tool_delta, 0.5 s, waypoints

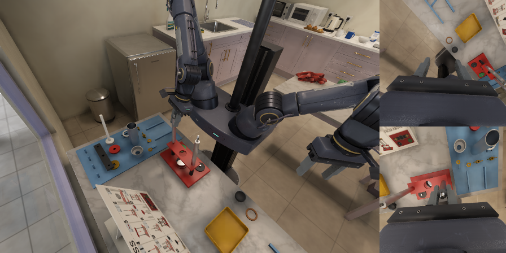R -20 517 551, -21 97 -13, -54 0 84, 18. L 392 397 254, 0 100 0, -99 0 12, 63. Base. Camera 762, 7 70 72, 100 -9 0

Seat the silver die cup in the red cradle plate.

R501499496500500499514 L500500500 B500500500
